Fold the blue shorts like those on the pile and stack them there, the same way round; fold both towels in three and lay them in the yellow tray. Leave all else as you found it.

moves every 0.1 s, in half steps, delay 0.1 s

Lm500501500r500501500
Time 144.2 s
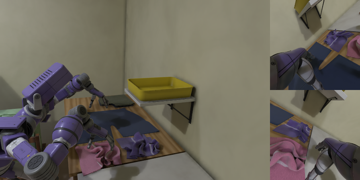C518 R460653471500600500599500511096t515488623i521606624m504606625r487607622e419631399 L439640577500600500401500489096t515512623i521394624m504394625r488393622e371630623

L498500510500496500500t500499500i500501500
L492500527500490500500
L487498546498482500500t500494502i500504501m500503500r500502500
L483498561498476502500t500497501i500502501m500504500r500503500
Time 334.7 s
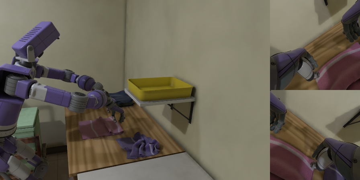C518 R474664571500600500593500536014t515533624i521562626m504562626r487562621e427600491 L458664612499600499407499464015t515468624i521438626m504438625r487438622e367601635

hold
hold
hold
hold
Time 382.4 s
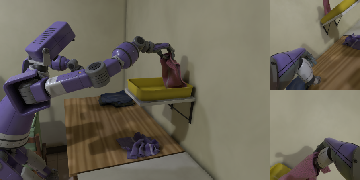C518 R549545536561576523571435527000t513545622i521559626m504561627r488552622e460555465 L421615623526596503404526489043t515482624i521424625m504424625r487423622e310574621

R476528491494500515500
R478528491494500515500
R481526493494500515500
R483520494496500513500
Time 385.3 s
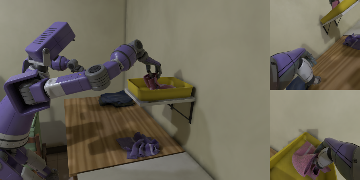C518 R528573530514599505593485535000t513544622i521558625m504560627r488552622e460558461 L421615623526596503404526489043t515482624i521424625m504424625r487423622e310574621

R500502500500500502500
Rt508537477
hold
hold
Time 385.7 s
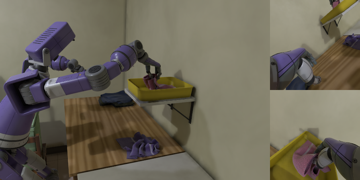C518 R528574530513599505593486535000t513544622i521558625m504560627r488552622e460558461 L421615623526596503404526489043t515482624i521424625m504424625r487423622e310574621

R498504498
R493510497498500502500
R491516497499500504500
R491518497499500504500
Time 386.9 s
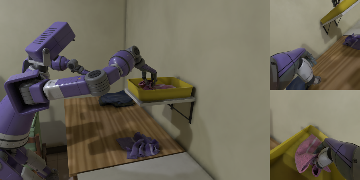C518 R522583527507600503593492535000t513544622i521558625m504560627r488552622e461562455 L421615623526596503404526489043t515482624i521424625m504424625r487423622e310574621

R485518494
R489516496
R491512495
R493512497
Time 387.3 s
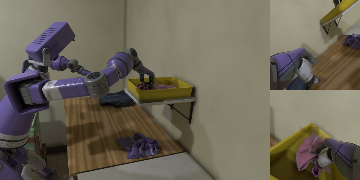C518 R519586526507600503593492535001t513544622i521558625m504560627r488552622e461563452 L421615623526596503404526489043t515482624i521424625m504424625r487423622e310574621

R495510497
hold
hold
hold
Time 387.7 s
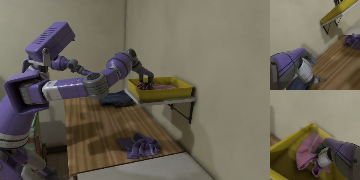C518 R518587526507600503593492535001t513544622i521558625m504560627r488552622e460564450 L421615623526596503404526489043t515482624i521424625m504424625r487423622e310574621

hold
hold
R502506500498500502500t508534480i498476489m501484492
R502504500497500505500t505519491i499485494m501490495r500503500
R500502502t502496500i499499499m500499498r500509500
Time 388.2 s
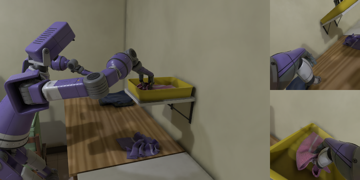C518 R518587526507600503593492535001t513543623i523558625m504560627r488552622e460564450 L421615623526596503404526489043t515482624i521424625m504424625r487423622e310574621

R500500502497500505500t501492502i498501500r500507500
R502500500497500507500t502486502i499506500m500504499r500510500
R502498500499500506500t502492501i499503500m500501499r500503500
R500498502499500506500t502489500i499509500m500507500r500507500
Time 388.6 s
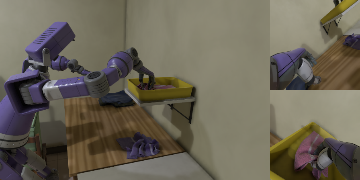C518 R518586526503600501593497535014t515532625i521561625m504562625r488562621e461563452 L421615623526596503404526489043t515482624i521424625m504424625r487423622e310574621

R502498502497500509500t500498500i499505500m500503500r500502500
R502496500495500509500t500496500i500510500m501509500r500507500
R502494500495500509500i500508500m501507500
R502492502497500509500i500507500m501506500r500504500
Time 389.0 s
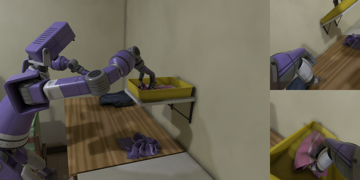C518 R518585526497600498593504535029t515526625i520570625m504570625r488568622e461561456 L421615623526596503404526489043t515482624i521424625m504424625r487423622e310574621

R502488502497500509500i500504500m500503500
R502480502497500507500i500501500m500498500
R500474500499500504500t500508499i500499500m500499500r500498500
R500468500t501518496i500492499m500496499
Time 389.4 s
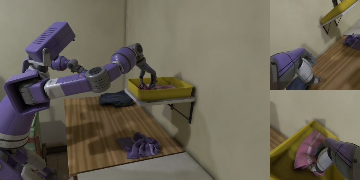C518 R518582526492600497593509535033t515525625i520574625m504572625r488570622e461560460 L421615623526596503404526489043t515482624i521424625m504424625r487423622e310574621

R500464500t502527491i500486497m500494498
R500462500500500498500t500493501i501498501m499498501r500501500
R500464500501500494500
R500470500503500493500
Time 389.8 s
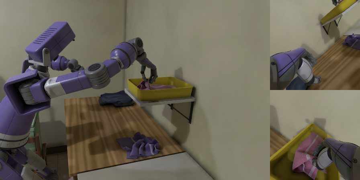C518 R518575526492600497593508535013t516538622i521566625m504568625r488568622e460556462 L421615623526596503404526489043t515482624i521424625m504424625r487423622e310574621

R500478498503500493500
R500488498
hold
hold
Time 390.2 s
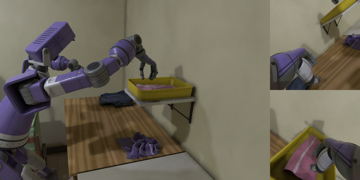C518 R518571526496600498593504535028t515525624i521569626m504569626r488569622e459554461 L421615623526596503404526489043t515482624i521424625m504424625r487423622e310574621

R500500502
hold
R498500500
R494502503
R491506507
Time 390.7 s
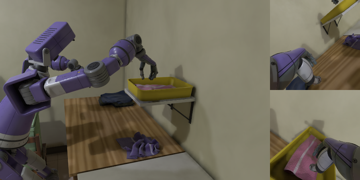C518 R518571526496600498593504536028t515525624i521569626m504569626r488569622e459554462 L421615623526596503404526489043t515482624i521424625m504424625r487423622e310574621

R486510514498500502500
R484512515e501496506
R482516517498500502500e501498504
R482518515500500502500
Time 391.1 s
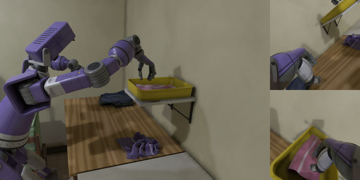C518 R516573528495600498593505536028t515525624i521569626m504569626r488569622e459554462 L421615623526596503404526489043t515482624i521424625m504424625r487423622e310574621

R486524512
R489528508500500502500
R490532503
R494530503500500500500
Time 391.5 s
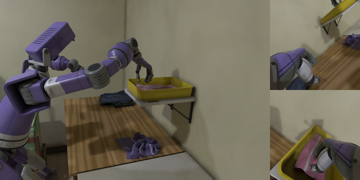C518 R512577531494600498593507536028t515525624i521569626m504569626r488569622e460556461 L421615623526596503404526489043t515482624i521424625m504424625r487423622e310574621

R496526501
R496524501502500498500
R498520500
R500512500
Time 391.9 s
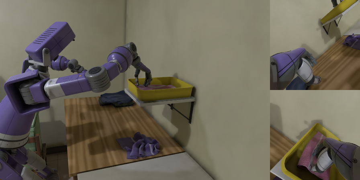C518 R511583531495600498593506536028t515525625i521569626m504569626r488569622e461560459 L421615623526596503404526489043t515482624i521424625m504424625r487423622e310574621

R500506500
hold
hold
hold
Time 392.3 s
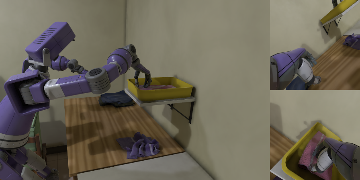C518 R511585531495600498593505535028t515525625i521569626m504569626r488569622e461561458 L421615623526596503404526489043t515482624i521424625m504424625r487423622e310574621

hold
R500502500
hold
R500504500
R500504500
hold
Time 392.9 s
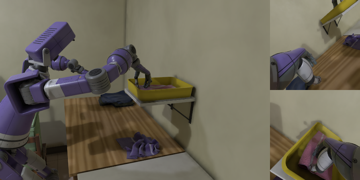C518 R511585531495600498593505536028t515525625i521569626m504569626r488569622e461561458 L421615623526596503404526489043t515482624i521424625m504424625r487423622e310574621

R500502500
hold
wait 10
R502490500
R502476500
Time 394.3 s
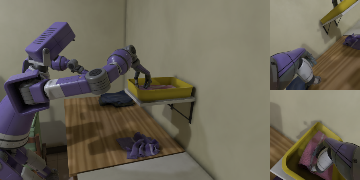C518 R511586531495600498593505536028t515525625i521569626m504569626r488569622e461561458 L421615623526596503404526489043t515482624i521424625m504424625r487423622e310574621

R502464500
R502458500t500499500m500501500r500501500
R502450498
R499446494500500498500t500498500i500501500m500502500r500502500
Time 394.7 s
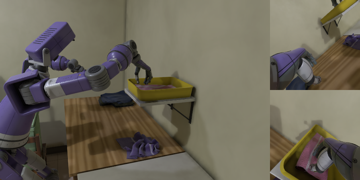C518 R512578531495600498593505536029t515525624i521569626m504569626r488570622e460558460 L421615623526596503404526489043t515482624i521424625m504424625r487423622e310574621

R494448487501500494500t500498500i500502500r500502500
R487452480503500491500
R481460468503500491500t500497500i500503500m500503500r500503500
R476472461503500493500t500498500i500502500m500502500r500501500e493492453
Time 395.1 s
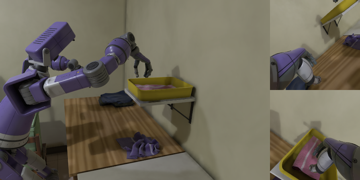C518 R510567528499600499593501536033t515523624i521571626m504571626r488572622e459553460 L421615623526596503404526489043t515482624i521424625m504424625r487423622e310574621

R471484458503500493500t500497500i500503500m500503500r500503500e491498443
R469490456503500493500i500501500r500501500e492500445
R470492460t500498500i500502500r500502500
R475496467502500498500t500498500
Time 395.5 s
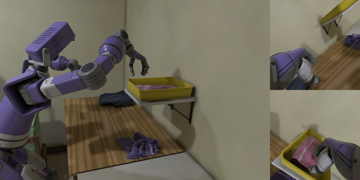C518 R504564519505600502593495536038t515520624i521574626m503574626r488574622e457553448 L421615623526596503404526489043t515482624i521424625m504424625r487423622e310574621

R482500476502500498500m501501500
R487500482
R492500489
R497500496500500500500
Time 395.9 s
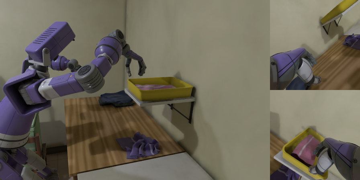C518 R501564514506600502593494535041t515519624i521575626m504575626r488575622e456554441 L421615623526596503404526489043t515482624i521424625m504424625r487423622e310574621

hold
hold
R489500483 L507504491
R477500465500502500500 L513508480500498502500r500501500
R465500445500504500500 L521512464499498504500i500501500
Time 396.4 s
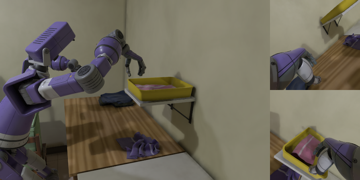C518 R500564513506600502593493536041t515519624i521575626m504575626r488575622e455554440 L421615623526596503404526489043t515482624i521424625m504424625r487423622e311574621

R458502434500504500500 L528516455499498504500i500499500r500501500
R454504426500506500500e469510430 L536524444499496506500t500495500i500503500m500501500
R454510424498506500500 L541532433499494506500t501500500i499500500m500499500
R464520437498506502500 L543538425499494506500t501494500i500504500m500502500
